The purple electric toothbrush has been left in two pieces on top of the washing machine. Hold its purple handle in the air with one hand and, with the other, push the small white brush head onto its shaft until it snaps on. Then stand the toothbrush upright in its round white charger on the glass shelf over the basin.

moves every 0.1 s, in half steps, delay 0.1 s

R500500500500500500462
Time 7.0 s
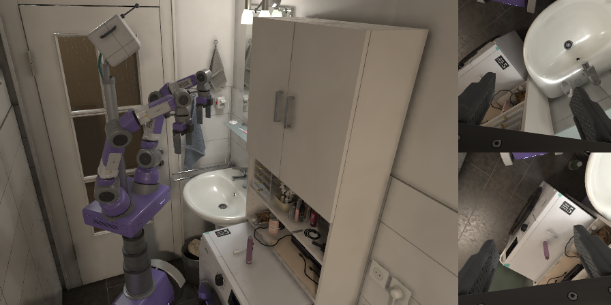C526 R454656580500600500535500594094e390631560 L471650659500600500535500594094e409630678

R508514497500498498500 L504508499498502498500
R521538495501494496500 L513520496495504495500
R534566490501488494500 L521536491493508493500
R546586486499484492500 L532552488489514489500
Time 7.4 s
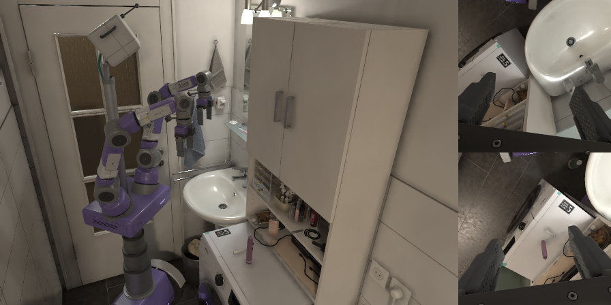C526 R457662579502600500532499595074e390631559 L472653659503600497537501593094e408630678

R552596485499482490500 L538560485488516486500
R552598487502482488500 L539564483486516484500
R552600487502482488500 L539566481486514484500
R550600485499482490500 L537564479486514484500
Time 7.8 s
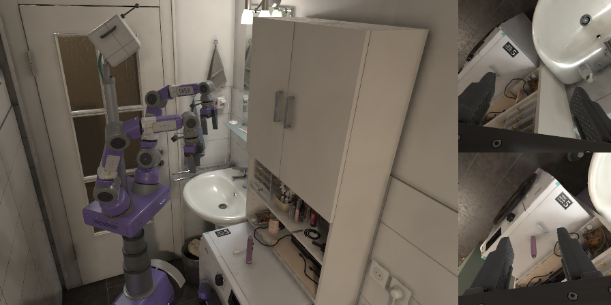C526 R468682576509600501519497598056e391632556 L480667655512599488548505588094e404630680

R552600485499482490500 L537564477486514486500
R552600487502482488500 L538566475486514486500
R552600487502482488500 L536566472488514486500
R550600486500482488500 L532564470488514486500
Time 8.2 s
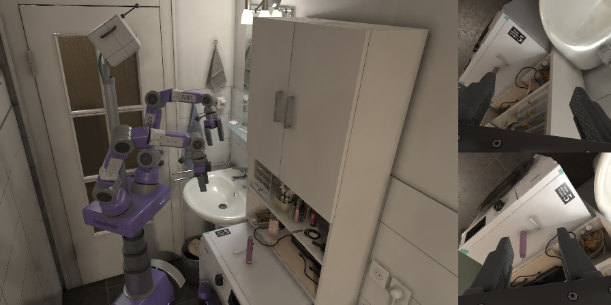C526 R479704573516599503505496600056e397635553 L489681650520595476557508582094e404630680

R550600486500482488500 L532562468488512486500
R550600488502482488500 L531562468490510487500
R550600488502482488500 L529562465489510489500
R548600486500482488500 L529562464489512489500
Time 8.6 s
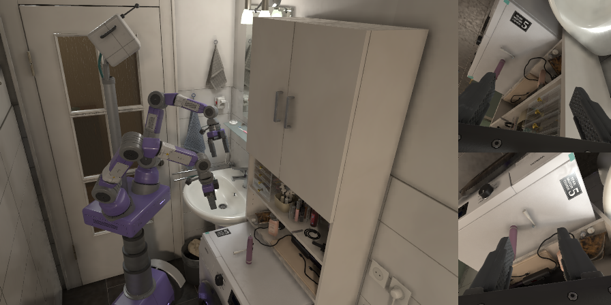C526 R490726571524597507491495599056e406642551 L495695643527590466565509575094e407630681

R548600486500480488500 L529562462489510489500
R550600488500480488500 L527562461489508489500
R550600488502482488500 L524560459489508489500
R550600488502482488500 L524558457491508489500
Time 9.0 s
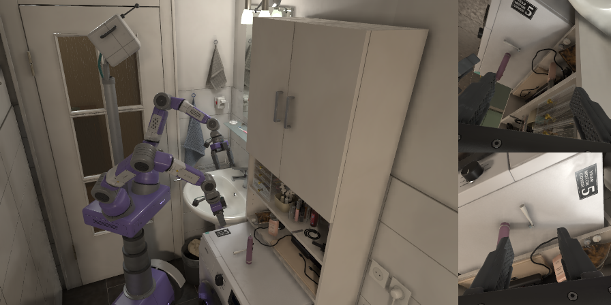C526 R501748568530595511476497597056e418653548 L501708635531585457571509570094e415632680

R548600488500480488500 L522558455491508491500
R546598488500480488500 L522558453491508491500
R540584491499484490500 L520556454493506491500
R529562494501490492500 L518552456493506491500
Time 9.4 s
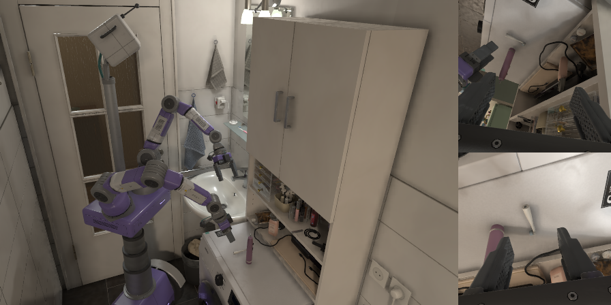C526 R510769566536592516462499593056e429669544 L507721625534580450576508565094e425635678

R519536496501494494500 L513544463493504493500
R511520495 L509532475495504495500
R506508501500498498500 L506516485
R502502500
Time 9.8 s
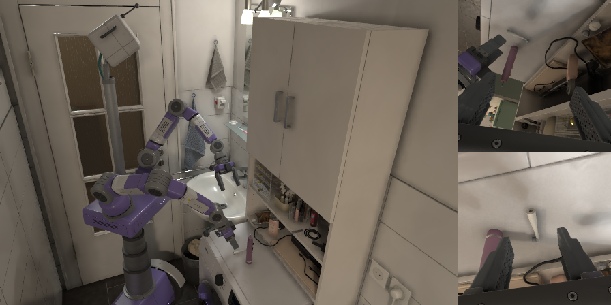C526 R514777565538591518459500591056e432679542 L509729618536576446578507562094e435640678

L500500498
hold
R500500500500500500471
R506514501
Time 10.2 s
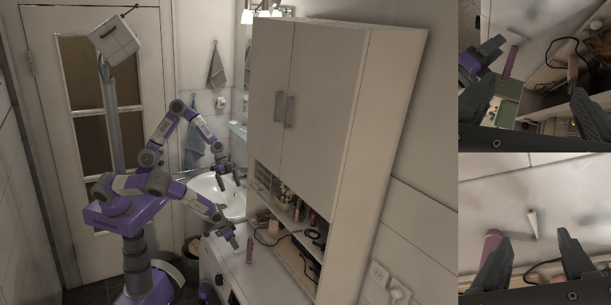C526 R514777565539590518458500591056e432679542 L510730618536576446578507562094e436641678

R514534504
R517550506
R523558509
R521552509
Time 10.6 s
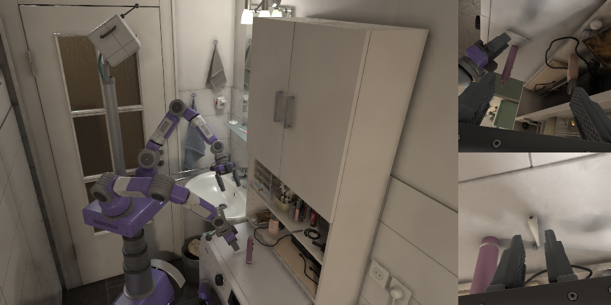C526 R517784566538591518458500591027e435685543 L510730618536576446578507562094e436641678

R515538508
R510520503
hold
hold
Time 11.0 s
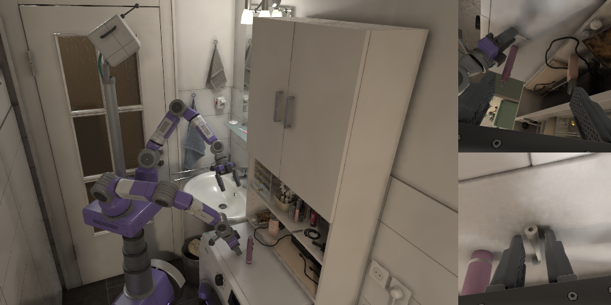C526 R520792567538591518458500591027e438694545 L510730618536576446578507562094e435641678

R500500500500500500473
R500500500
hold
hold
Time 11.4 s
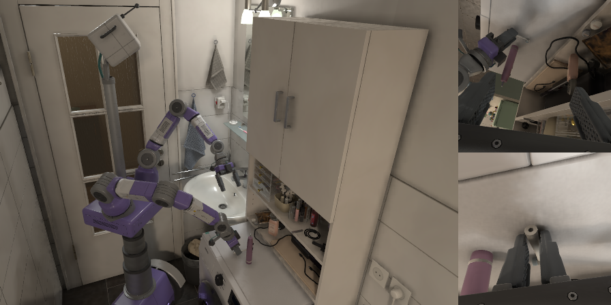C526 R520792568538591518458500591012e438694545 L510730618536576446578507562094e435641678

hold
hold
R494476497 L506520485499502496500
R488450496500502498500 L513540465495504493500
R488424500500504498500 L519562448493506491500
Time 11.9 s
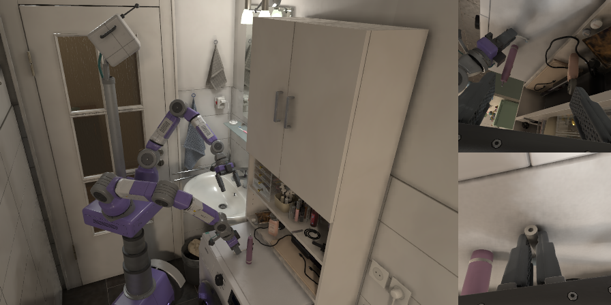C526 R519790567539590518458500591011e438692545 L510731617537575445579506561094e437642678

R487408506501506496500 L525572437491506491500
R492398511501506494500 L526578429489506490500
R494398517503506494500 L524576427489506489500
R495398522503508494500 L522576424491506489500
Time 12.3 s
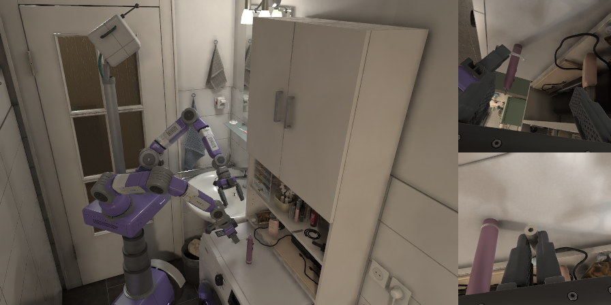C526 R517771568543589517462501592011e432675545 L515746604538570439582505557094e453657681

R497398522503508492500e466436510 L520576422491504491500
R497398520503508492500 L519574420493502491500
R497400520503508494500 L517572418493502491500
R497398522503508494500 L515570417493502493500
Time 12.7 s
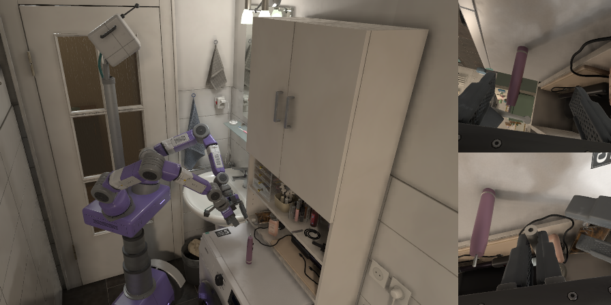C526 R516749572548586516468501595011e425661547 L520762587541563434584502554094e467680679

R497398522503508492500 L514566423495502493500
R497398520503508492500 L510552439497502494500
R497404520503508494500 L506536456497500496500
R498422516501506494500 L503520474
